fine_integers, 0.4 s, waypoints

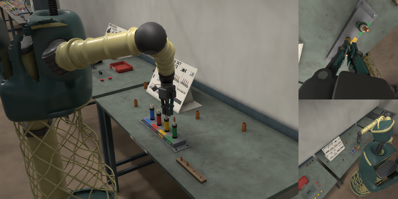R 569 -189 159, 0 0 -100, -79 -61 0, 8. Base. Camera 252 -1682 957, 13 89 -43, 98 -17 -5
56918,-18933,15898,28180,-13860,-38,836,0,0,0

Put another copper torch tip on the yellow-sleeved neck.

56624,-19178,15768,25684,-17951,-49,40,-4,0,-2
